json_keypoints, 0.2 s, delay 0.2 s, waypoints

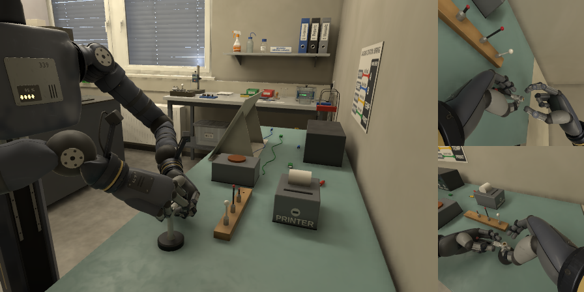R 539 -24 956, -15 58 -80, 97 24 0, 35, tips 15 22 124, 24 72 125, 7 71 125, -10 42 58, -22 41 52. L 523 21 929, 24 -97 0, -82 -20 53, 22, tips 15 -28 124, 24 -65 126, 6 -65 125, -10 -40 66, -21 -39 60. Camera 853 -439 1244, -41 86 -29, 90 44 2
{"right": {"points": [556.6, -94.4, 1051.9, 512.2, -31.0, 956.2, 565.1, -17.7, 956.0], "thumb": [15.0, 21.7, 124.4], "index": [24.2, 71.5, 125.3], "middle": [6.6, 71.0, 125.1], "ring": [-9.6, 41.8, 57.6], "little": [-22.1, 40.6, 52.4]}, "left": {"points": [494.8, 137.9, 928.4, 506.2, 17.2, 940.0, 540.5, 25.5, 917.7], "thumb": [15.0, -28.4, 124.4], "index": [23.6, -65.1, 125.6], "middle": [6.3, -65.0, 125.3], "ring": [-9.8, -39.9, 66.3], "little": [-21.4, -38.7, 59.9]}}

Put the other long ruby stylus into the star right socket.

{"right": {"points": [587.3, 27.7, 1110.8, 555.4, 56.8, 996.2, 603.9, 65.3, 995.4], "thumb": [14.9, 25.8, 124.3], "index": [24.1, 66.7, 125.2], "middle": [6.5, 66.5, 125.1], "ring": [-9.6, 39.9, 66.1], "little": [-21.0, 39.2, 59.2]}, "left": {"points": [495.6, 138.5, 928.7, 507.0, 17.8, 940.5, 541.6, 26.2, 918.1], "thumb": [15.1, -27.8, 124.4], "index": [23.6, -65.2, 125.6], "middle": [6.3, -64.6, 125.3], "ring": [-9.9, -40.9, 65.8], "little": [-21.2, -38.6, 60.0]}}
